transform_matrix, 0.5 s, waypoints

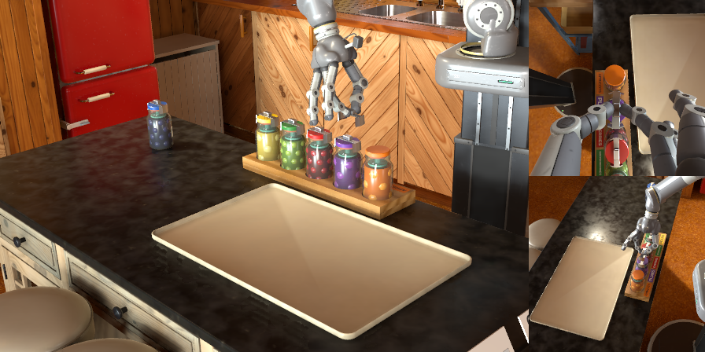R 389 -211 240, 13 40 -91, 95 -30 0, 8, tips 0 -17 175, 30 95 176, 0 14 178, -30 95 176. Base. Camera 1980 683 816, -75 -55 -38, -57 82 -5
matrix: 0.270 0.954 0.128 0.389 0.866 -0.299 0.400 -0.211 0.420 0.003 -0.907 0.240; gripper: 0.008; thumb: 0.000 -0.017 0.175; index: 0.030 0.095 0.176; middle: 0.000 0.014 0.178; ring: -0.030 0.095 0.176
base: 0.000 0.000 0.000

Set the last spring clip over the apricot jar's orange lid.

matrix: 0.206 0.974 0.094 0.409 0.881 -0.226 0.415 -0.131 0.426 -0.002 -0.905 0.212; gripper: 0.000; thumb: 0.000 0.000 0.168; middle: 0.000 -0.015 0.164; ring: -0.030 0.094 0.176
